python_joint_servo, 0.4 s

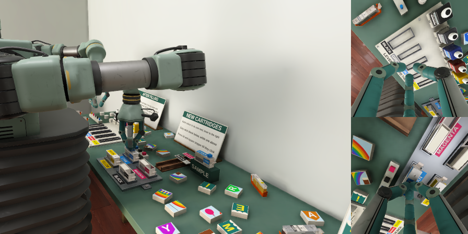R joints 96 12 -100 111 -117 96 70, 396 15 61, 0 0 -100, -100 1 0, 0, tips 0 -6 147, 6 4 148, -7 4 147. L joints 101 73 -93 118 -123 117 5, 396 383 129, 0 0 -100, 100 -2 0, 17, tips 0 16 147, 14 -8 147, -14 -9 146. Torso joints 267. Base. Camera 42 -746 390, 56 79 -26, 82 -56 5
right.servo_j([1.676, 0.208, -1.738, 1.938, -2.035, 1.674, 1.220])
right.gripper.move(0.000)
right.move_thumb(0.000, -0.006, 0.147)
right.move_index(0.006, 0.004, 0.148)
right.move_middle(-0.007, 0.004, 0.147)
left.servo_j([1.765, 1.269, -1.615, 2.054, -2.146, 2.048, 0.085])
left.gripper.move(0.017)
left.move_thumb(0.000, 0.016, 0.147)
left.move_index(0.014, -0.008, 0.147)
left.move_middle(-0.014, -0.009, 0.146)
torso.move(0.267)
base.move(0.000, 0.000, 0.000)

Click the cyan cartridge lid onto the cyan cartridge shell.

right.servo_j([1.645, 0.204, -1.760, 1.930, -2.062, 1.654, 1.229])
right.move_thumb(0.000, -0.001, 0.145)
right.move_index(-0.001, 0.000, 0.144)
right.move_middle(-0.002, 0.002, 0.145)
left.servo_j([1.763, 1.267, -1.616, 2.049, -2.146, 2.047, 0.083])
left.move_index(0.014, -0.009, 0.146)
